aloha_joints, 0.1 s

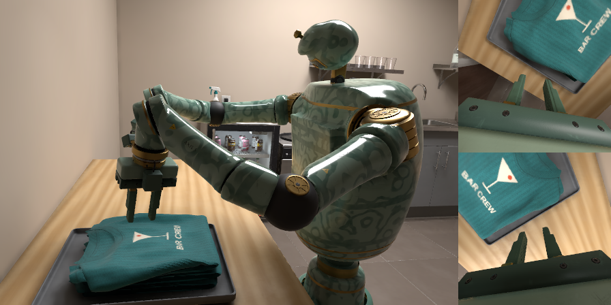R joints 88 28 -69 81 114 -115 14, 593 -149 218, 14 11 -98, 95 -30 11, 31. L joints 77 31 -51 84 115 -130 18, 584 201 221, 13 -12 -98, -94 -33 -8, 35. Torso joints 305. Base. Camera 538 872 523, -19 -95 -24, -98 18 5
[1.348, 0.550, -0.893, 1.473, 2.002, -2.270, 0.317, 0.31, 1.534, 0.496, -1.210, 1.412, 1.984, -1.999, 0.240, 0.28, 0.305, 0.000, 0.000, 0.000]

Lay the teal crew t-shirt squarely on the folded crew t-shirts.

[1.289, 0.554, -0.851, 1.476, 1.912, -2.161, 0.369, 0.33, 1.486, 0.508, -1.190, 1.422, 1.896, -1.894, 0.318, 0.28, 0.305, 0.000, 0.000, 0.000]
